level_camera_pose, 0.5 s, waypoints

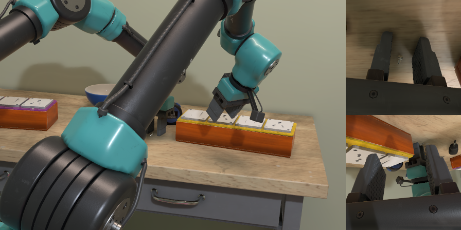R 138 376 1205, -36 84 40, -78 -4 -62, 52. L -34 494 1385, 0 100 0, 89 -1 -45, 28. Camera 506, 1 31 95, 100 -3 0
R535594551464584540422496438052 L491623596500600500589499455028

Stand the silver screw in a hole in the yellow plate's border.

L491623596500600500589499455000
